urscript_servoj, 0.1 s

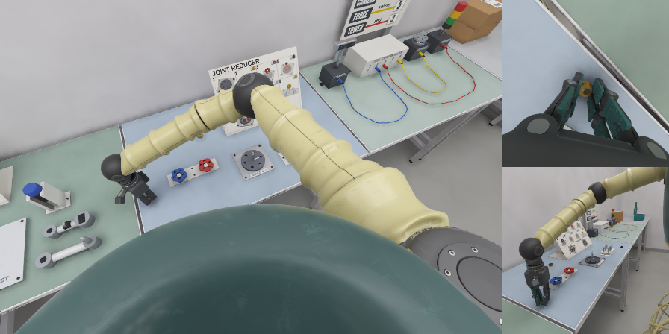R joints 77 -8 66 84 79 68 -32, 547 322 22, 0 -1 -100, 77 63 -1, 20. Torso joints 845. Base. Head -12 60. Camera 116 -14 857, 50 -10 -86, -21 -98 0
servoj([1.3462, -0.1349, 1.1587, 1.4707, 1.3734, 1.1844, -0.5640])
rq_move(210)
set_torso([0.845])
set_base([0.000, 0.000, 0.0000])
set_head([-0.2073, 1.0385])

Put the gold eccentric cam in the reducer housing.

servoj([1.3502, -0.1325, 1.1604, 1.4766, 1.3750, 1.1862, -0.5618])
rq_move(228)
set_base([0.000, 0.000, -0.0001])
